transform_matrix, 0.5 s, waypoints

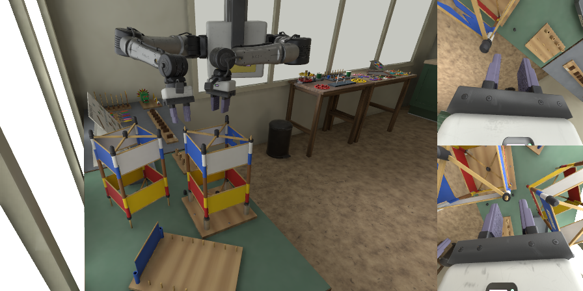R 636 -253 357, 33 10 -94, 38 -92 4, 32. L 551 -116 361, 7 -5 -100, -62 -78 0, 32. Camera 1408 -170 676, -87 5 -48, 6 100 -1
right matrix: 0.866 0.379 0.327 0.636 0.369 -0.925 0.096 -0.253 0.338 0.037 -0.940 0.357; gripper: 0.032
left matrix: 0.782 -0.620 0.067 0.551 -0.618 -0.785 -0.053 -0.116 0.085 0.001 -0.996 0.361; gripper: 0.032

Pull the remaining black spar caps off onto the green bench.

right matrix: 0.890 0.157 0.428 0.747 0.149 -0.987 0.053 -0.208 0.431 0.016 -0.902 0.384
left matrix: 0.773 -0.634 0.002 0.595 -0.634 -0.773 -0.006 -0.095 0.005 0.004 -1.000 0.379
